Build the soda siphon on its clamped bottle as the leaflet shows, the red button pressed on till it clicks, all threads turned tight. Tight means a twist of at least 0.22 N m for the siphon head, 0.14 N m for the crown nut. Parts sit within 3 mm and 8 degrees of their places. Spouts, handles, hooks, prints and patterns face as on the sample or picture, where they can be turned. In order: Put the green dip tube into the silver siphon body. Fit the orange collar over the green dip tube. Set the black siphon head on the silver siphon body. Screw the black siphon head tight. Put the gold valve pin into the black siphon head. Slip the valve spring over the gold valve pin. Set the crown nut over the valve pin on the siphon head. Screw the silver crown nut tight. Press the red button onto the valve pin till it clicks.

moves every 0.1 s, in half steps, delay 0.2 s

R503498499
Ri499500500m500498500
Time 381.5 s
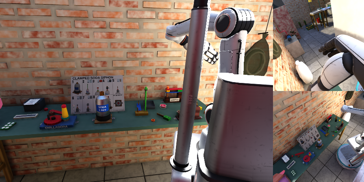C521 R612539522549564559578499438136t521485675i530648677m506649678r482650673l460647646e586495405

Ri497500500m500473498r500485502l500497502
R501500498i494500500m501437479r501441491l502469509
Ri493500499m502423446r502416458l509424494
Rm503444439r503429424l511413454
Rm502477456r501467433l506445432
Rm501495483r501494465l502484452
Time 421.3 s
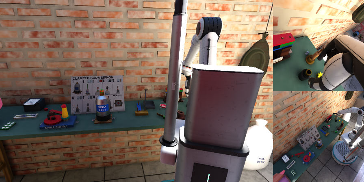C521 R614622561504600502580496560043t521522677i521611678m509562606r486557594l470555584e585497453

hold
hold
R499500497
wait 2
R500498500
hold
Rt500504500i500497500
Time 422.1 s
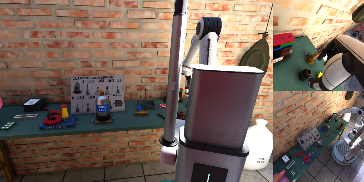C521 R614622561504600502580496560043t521522677i521611678m509562606r486557594l470555584e585497453

R501508498t500507500i500495500
R500520500i500495500
R500532500t500505500i500495500
R500540500t500504500i500495500
R500544500t500504500i500495500
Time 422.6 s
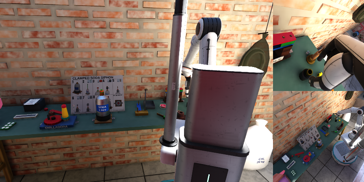C521 R614625561504600502580496560034t522528677i521607678m509562606r486557594l470555584e585498456

R500540500t500504500i500494500
R500528500t500504500i500494500
R501516498t500504500i500494500
R499506497t500504500i500494500
Rt500505500i500494500
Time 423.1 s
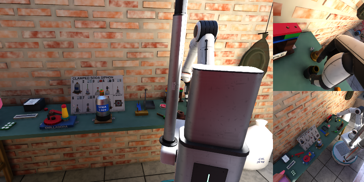C521 R614635562504600501580496560026t521533677i522599678m509562606r486557594l470555584e585500462

R501498498t500505500i500494500
Rt500505500i500494500
Rt500505500i500494500
Rt499505500i500494500
Rt500505500i501494500
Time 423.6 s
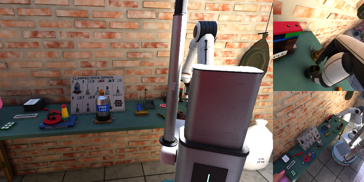C521 R614636562504600502580496560014t522540677i522591678m509562606r486557594l470555584e585500462

Rt500502500i501493500
Rt500505498i501494498m500500499r500500499
Rt501511497i502489496m500500496r500500496l500501497
Rt501517495i502486494m500499495l501500496
Rm500500495r500500496l501501496
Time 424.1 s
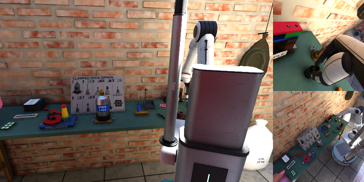C521 R614636562504600502580496560008t521543677i523584679m509562605r486557594l470555584e585500462

Rt502517495i502486495m500500495r500500496l501501496
R501488498i502486496m500500495r500500496
R499476497500498500500m500500496r500501496l500501497
R486460497502494501500m500500496r500501496l500501497
R467452497502490501500t501513497i502487496m500500496r500501496l500501497
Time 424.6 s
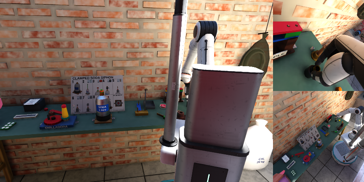C521 R614635562504600502580496560007t521545676i523584678m509562598r486557587l470557578e585500462

R439452498500486500500t501511497i502488496m500500496r499501496l500501497
R418456497500480500500t501513497i502487496m500500496r499501497l500501497
R406462497500476500500t502515496i502486495m500501497r499501497
R401464498500474500500t502516496i502485495m500501497r500502498l500501498
R399468497500474500500m500502498
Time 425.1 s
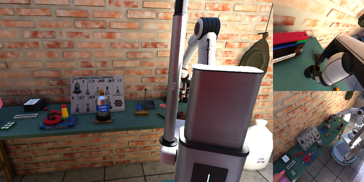C521 R599623562504600503571495571007t521545677i523584678m509562591r486558581l469559573e582497450

R399470497500472500500r500502499
R398470495499470502500
R398468495499470502500
R400466491501468503500
R400466489501468503500
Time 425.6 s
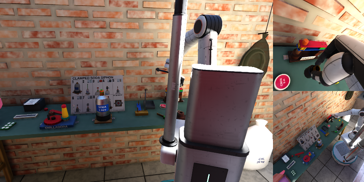C521 R571615561505600505550493586008t522545677i522584678m510564589r486560579l469559572e579495444

R400466485499468502500
R400464485499466502500
R403462481499466502500
R404462478499466502500
R407464475499464502500
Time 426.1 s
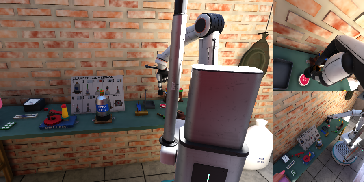C521 R544606559504600506522493597008t522545677i522584678m510564589r486561579l469559572e579495439

R407462475499464502500
R407458470497464501500
R408460466497466501500
R409460464499466502500
R409462463499464504500
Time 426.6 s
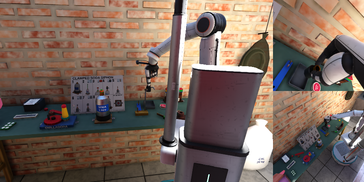C521 R518596552503600507490494599008t522545677i522584678m510564589r486561579l469559572e579494436

R411464459497464503500
R409466456497466501500
R410468454497466501500
R413472451497466501500
R413472447497466503500
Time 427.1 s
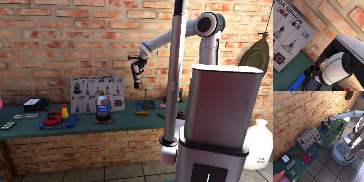C521 R493587541502600506459495591008t522545677i522584678m510564589r486561579l469559572e577495436

R413472445497468503500
R414474443497470503500
R416478442497470501500
R418480438497470501500
R420482439496472501500
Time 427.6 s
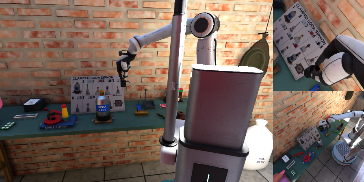C521 R471581529501600505436497577008t522545677i522584678m510564589r486561579l469559572e574495438

R420482439495472502500
R418484438497474503500
R426490443497478503500
R438494451497482501500
R460502469497488501500
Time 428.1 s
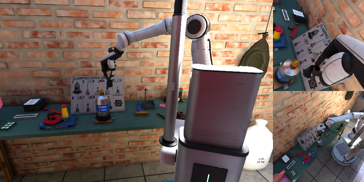C521 R446576510500600503417499556008t522545677i522584678m510564589r486561579l469559572e564497441

R477506481497492503500
R492504493
R498498499499500502500
R502498501
hold
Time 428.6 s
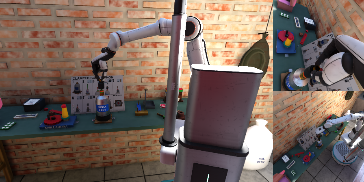C521 R438576504500600501412499548008t522545677i522584678m510564589r486561579l469559572e560498442

hold
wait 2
R504498501
hold
hold
R503498499
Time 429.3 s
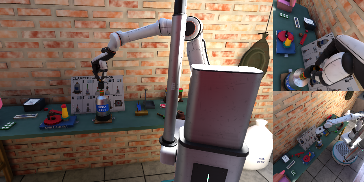C521 R438577504500600501413499549008t522545677i522584678m510564589r486561579l469559572e560498442

hold
hold
R503498499500498500500
R501500496501496498500
R501502496503494499500
R501502496503494499500
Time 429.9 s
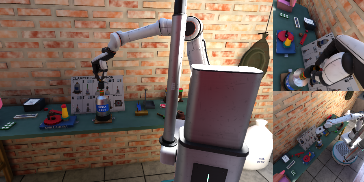C521 R438577504500600501412499548008t522545677i522584678m510564589r486561579l469559572e560498442

R503502497500494500500
R503502497500496500500
R503504497501496498500
R501506496
R501512498500498500500
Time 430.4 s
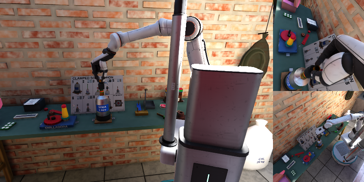C521 R438578504501600502410499544008t522545677i522584678m510564589r486561579l469559572e560498443

R503516499
R504514499
R503512499
R503510499
R503512499
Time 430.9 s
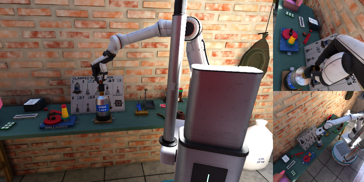C521 R438581503501600503409500542008t522545677i522584678m510564589r486561579l469559572e560499443

R503514499
R503510499
hold
R503500499t501514496i502488496
Rt500510497i501492498
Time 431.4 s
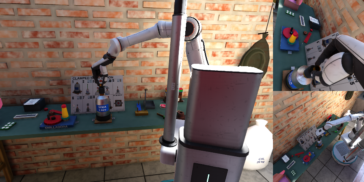C521 R438585503501600503409500542008t522545677i522584678m510564589r486561579l469559572e559499443

Rt500508498i501494499
R503500499500508500500t500511497i501491497
R502500501500522500500t501512497i502489497
R500500500500534500500t501514496i502487496
R500498500502544501500t502515496i502486496
R500500500501550498500t503516495i502486495
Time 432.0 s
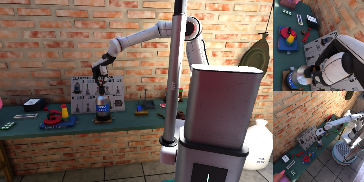C521 R438585503501600502413500549008t521545677i522584678m510564589r486561579l469559572e559499442

R501500503501558498500
R501500503501564498500
R501498503503566499500
R501498503503566499500
R502500501501560498500
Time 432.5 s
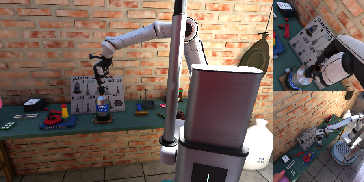C521 R438585504502600502447500585007t521545676i522584678m510564589r486561579l469559572e554500441

R502500501501548498500
R502498501501526498500
hold
Rt504514496i502488496
Rt503510498i501492498
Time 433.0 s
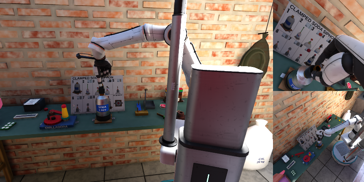C521 R438585504503600502491498600007t521545676i522584678m510564589r486561579l469559572e543505441

Rt502505499i501496499
Rt500501500i500499500
Rt499500500i500500499
R503498499t500499500i500501500
R506498500t500498500i500502500
R513498498497500503500t500497500i499502500
R520500496t500493500i499509500m500498504r500499502l501498503
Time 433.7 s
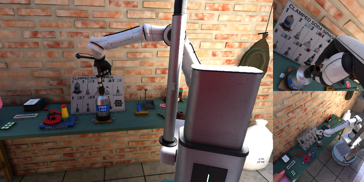C521 R438585504504600502492498600010t521544677i522586678m510564589r486561579l469559572e543505442

R525504496499500504500t501488500i499516499m500499506r500499505l500498505
R528510493499500504500t500485500i499521499m499498511r500496507l501497509
R534514486t501483500i500518500m499500507r500498508
R535516478t500486500i500512501m499500508r500500506l501500504
R529516472t500492500m500500506r500500506l501500502
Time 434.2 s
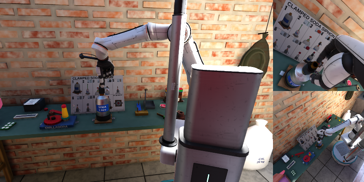C521 R443586503501600500491500600030t521532677i521602678m509563595r486559584l469557577e548502440

R524512466i500502500r500500503l500500502
R520506460r500500503l500500502
R512500460m500500501r500500502l500500502
R503498461
R493500459l501499501
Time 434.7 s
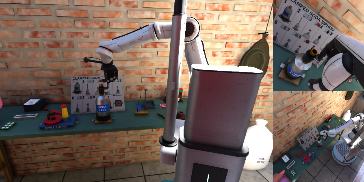C521 R450590495500600500492500600048t521518677i521614678m509562605r486557592l469556583e555499437

R478500454
R459500459i500498500
R443500474
R440500496i500498500
R443500518i501498500
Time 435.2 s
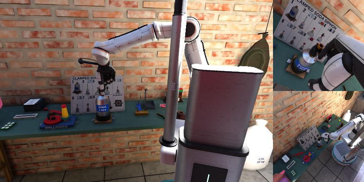C521 R445590484500600501492499600049t521518677i521616678m509562605r486557594l470555584e552500435

R455498539
R472500556
R493498563
R517498563i500502500
R538498555
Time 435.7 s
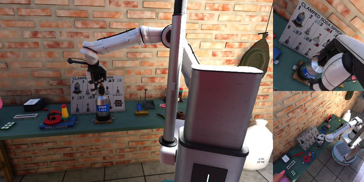C521 R431590490502600500492500600048t521518677i522612678m509562605r486557594l470555584e539507438

R555498536i499503500
R565498514
R565498490i499503500
R555500468
R540500450
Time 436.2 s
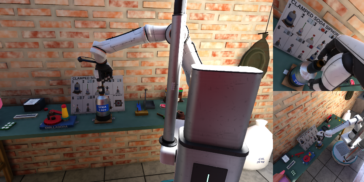C521 R443590501500600500491500600049t521518677i521615678m509562605r486557594l470555584e550501439

R523500440
R498500438i500498500
R475500443
R454500455i500497500
R445500477i501497500
